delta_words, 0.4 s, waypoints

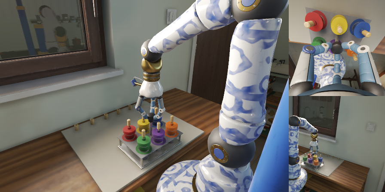R 26 360 605, 0 100 0, 95 0 33, 27, tips 0 -22 145, 19 11 145, -18 11 145. Base. Camera 522, 0 42 91, 100 0 0

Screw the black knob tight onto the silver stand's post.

R left 1 up 2 near 1 cw 49 close 13t500499500i500501500m500501500
